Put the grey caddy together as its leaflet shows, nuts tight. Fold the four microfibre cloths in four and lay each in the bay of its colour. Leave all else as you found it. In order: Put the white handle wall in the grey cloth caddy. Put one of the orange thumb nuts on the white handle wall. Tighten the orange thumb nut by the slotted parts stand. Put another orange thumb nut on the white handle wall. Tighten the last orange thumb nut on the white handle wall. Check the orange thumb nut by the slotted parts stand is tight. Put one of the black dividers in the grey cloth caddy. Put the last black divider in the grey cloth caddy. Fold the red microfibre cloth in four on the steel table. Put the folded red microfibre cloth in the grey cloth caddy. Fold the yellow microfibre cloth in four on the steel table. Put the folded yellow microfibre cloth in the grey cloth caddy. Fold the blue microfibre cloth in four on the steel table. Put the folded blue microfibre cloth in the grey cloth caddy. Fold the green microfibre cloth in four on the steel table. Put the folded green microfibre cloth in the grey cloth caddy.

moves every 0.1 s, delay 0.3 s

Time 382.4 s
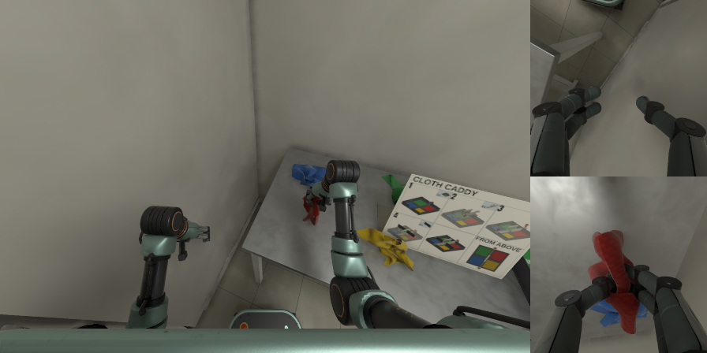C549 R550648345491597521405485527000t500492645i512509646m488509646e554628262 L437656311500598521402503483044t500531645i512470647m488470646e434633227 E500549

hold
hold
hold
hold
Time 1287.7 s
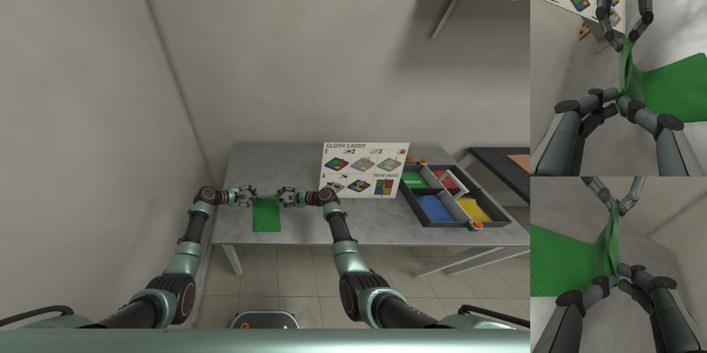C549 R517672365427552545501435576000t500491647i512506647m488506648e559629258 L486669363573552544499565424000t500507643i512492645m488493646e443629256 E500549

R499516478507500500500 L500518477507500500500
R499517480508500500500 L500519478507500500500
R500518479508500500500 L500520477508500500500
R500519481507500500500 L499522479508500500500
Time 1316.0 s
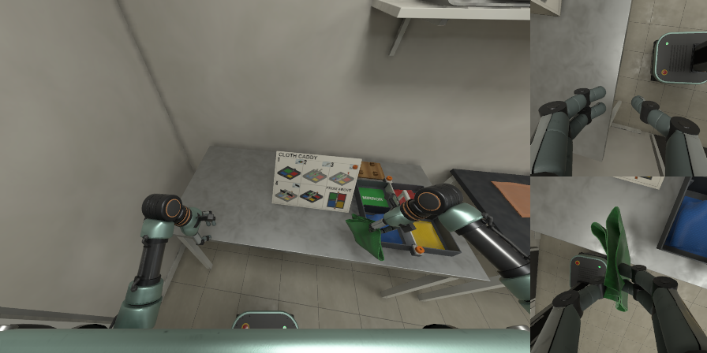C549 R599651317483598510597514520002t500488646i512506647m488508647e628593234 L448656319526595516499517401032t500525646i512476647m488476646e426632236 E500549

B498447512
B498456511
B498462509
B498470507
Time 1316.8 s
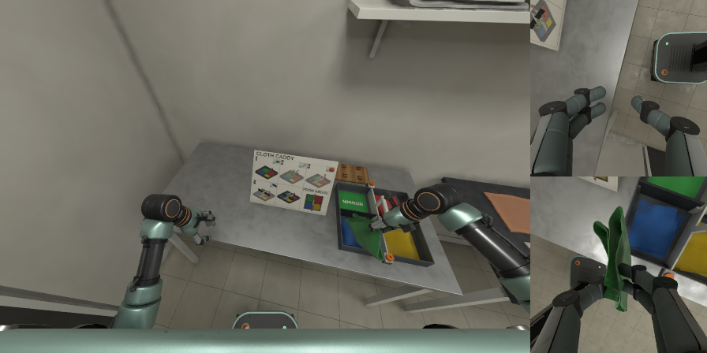C549 R598651317483598510597514520002t500488646i512506647m488508647e627593235 L447656319525595516499517401032t500525646i512476647m488476646e425632236 E500549

B506480519
B511466531
B515454540
B518445548
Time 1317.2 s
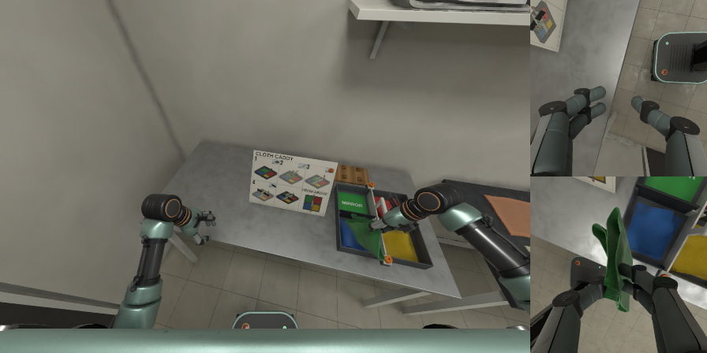C549 R600650318484598511597514520002t500488646i512506647m488508647e631593235 L448656319526595516499517401032t500525646i512476647m488476646e429632237 E500549

B521438554
B522437556
B522437556
B521440554
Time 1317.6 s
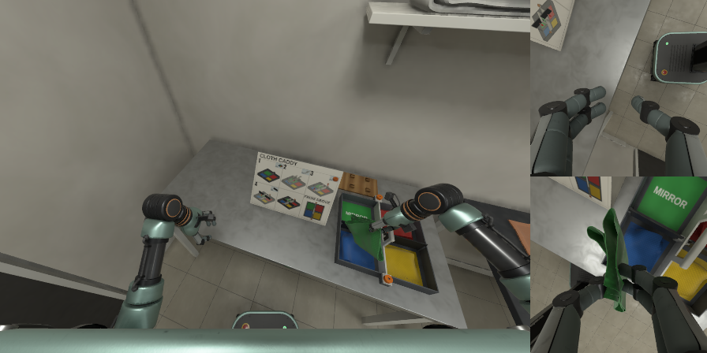C549 R599651318484598511597514520002t500488646i512506647m488508647e626593232 L448656319526595516499517402032t500525646i512476647m488476646e424632238 E500549

B519444550
B516452543
B512464533
B508475523
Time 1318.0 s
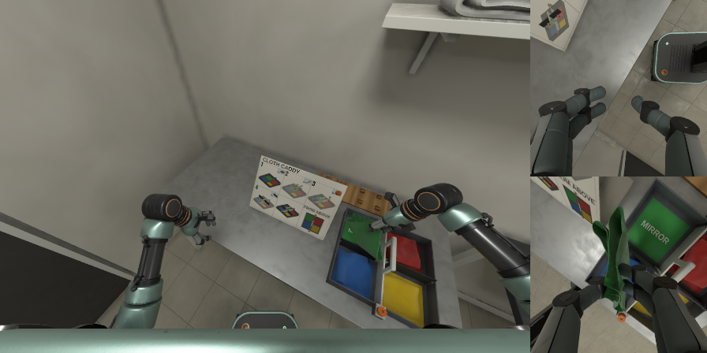C549 R599651317483598510597514520002t500488646i512507647m488508647e628593234 L447656319526595516499517401032t500525646i512476647m488476646e426632236 E500549

B504487511
hold
hold
hold
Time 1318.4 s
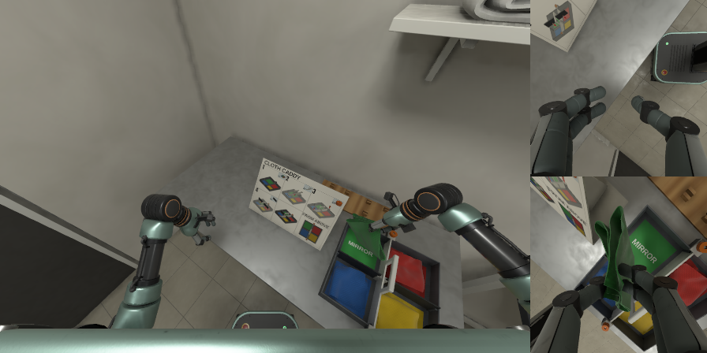C549 R597651317483598510597515520002t500488646i512507647m488508647e627593234 L446656318525595516499517401032t500525646i512476647m488476646e424632235 E500549

hold
hold
hold
hold
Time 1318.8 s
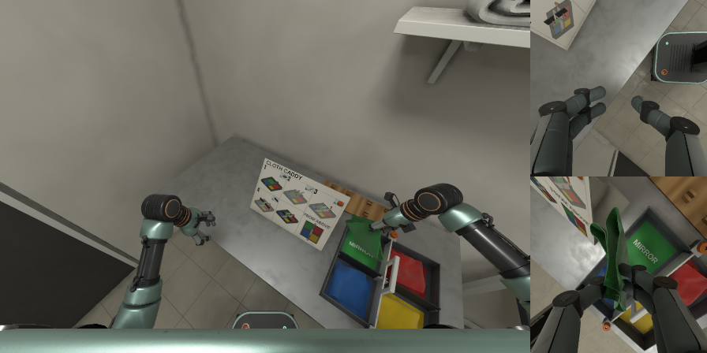C549 R599651317484598510597514520002t500488646i512507647m488508647e630593235 L448656319526595516499517402032t500525646i512476647m488476646e427632237 E500549

hold
hold
hold
hold
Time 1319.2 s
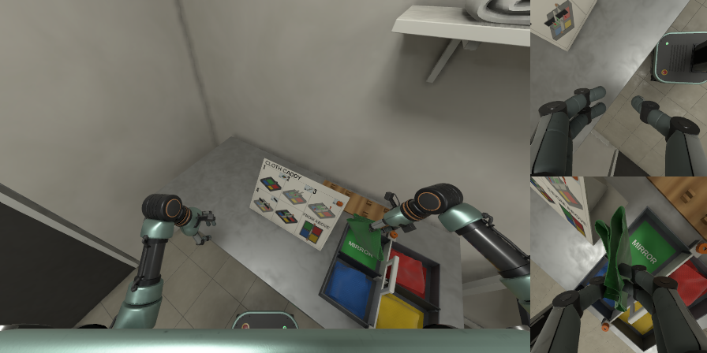C549 R599651317483598510597514520002t500488646i512507647m488508647e628593234 L448656319526595516499517401032t500525646i512476647m488476646e426632236 E500549

hold
hold
hold
hold
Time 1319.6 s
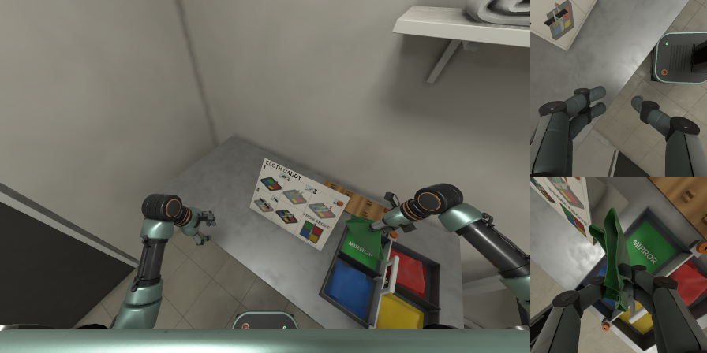C549 R599651317483598510597514520002t500488646i512507647m488508647e629593234 L448656319526595516499517401032t500525646i512476647m488476646e427632236 E500549

hold
hold
hold
hold
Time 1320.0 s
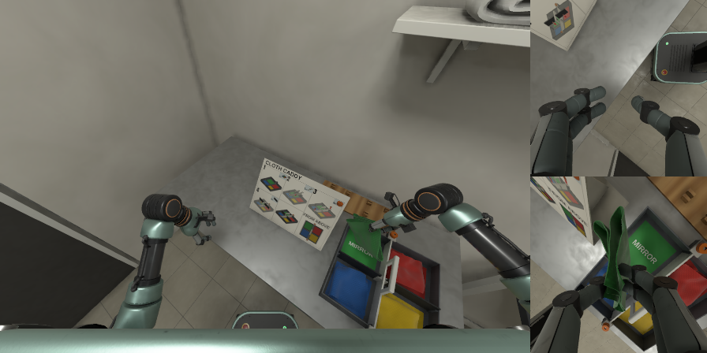C549 R599651317483598510597514520002t500488646i512507647m488508647e629593234 L448656319526595516499517401032t500525646i512476647m488476646e427632236 E500549

hold
hold
hold
hold
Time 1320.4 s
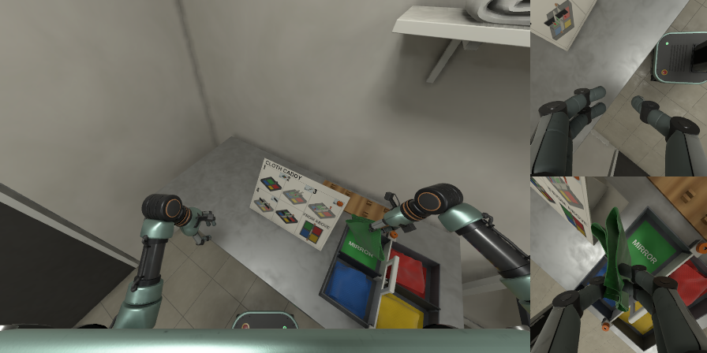C549 R599651317483598510597514520002t500488646i512507647m488508647e629593234 L448656319526595516499517401032t500525646i512476647m488476646e426632236 E500549

R499506499499500503500
R499514499498500507500
R499522500496501511500
R499526500496501512500
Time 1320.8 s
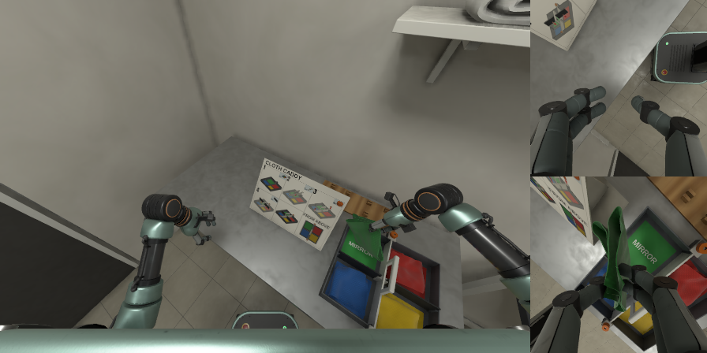C549 R599651317483598510597514520002t500488646i512507647m488508647e629593234 L448656319526595516499517401032t500525646i512476647m488476646e426632236 E500549

R498526500496500513500
R499525499497500513500
R501523500497500513500
R502522499497500513500
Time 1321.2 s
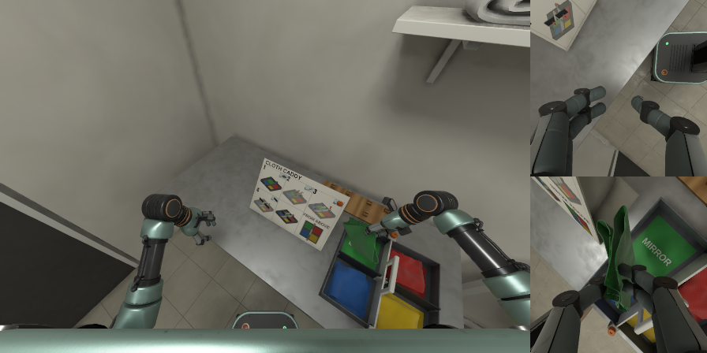C549 R598662317466594504593533518002t500488646i512506647m488508647e622602235 L448656319526595516499517401032t500525646i512476647m488476646e426632236 E500549

R501517500498500511500
R500512499499500508500
R500506499
R500501499500500501500
